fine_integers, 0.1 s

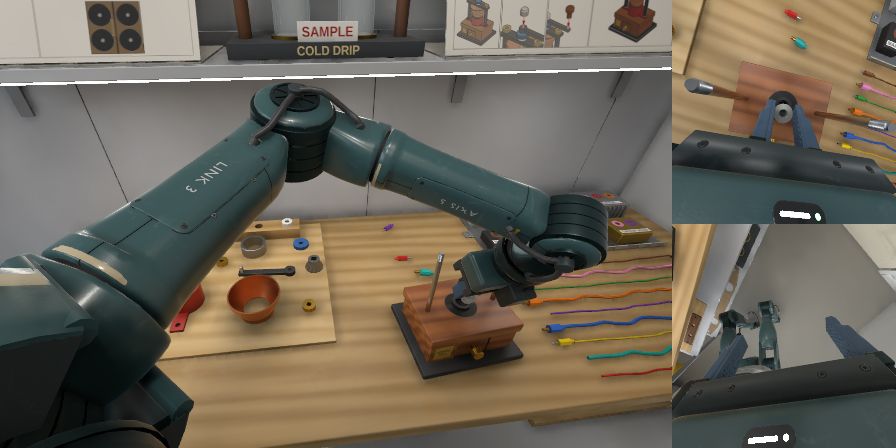R 290 -299 1080, 0 0 -100, 0 -100 0, 110. L 513 76 882, 32 35 -88, 73 -68 0, 25. Base. Head 35 35. Camera 102 50 1259, 67 46 -58, 57 -82 0
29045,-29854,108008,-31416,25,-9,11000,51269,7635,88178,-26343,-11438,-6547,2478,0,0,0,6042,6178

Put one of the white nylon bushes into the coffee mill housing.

29043,-29853,108016,-31415,26,-8,11000,51803,8319,87732,-26368,-11416,-6599,0,-14,14,3,6031,6175
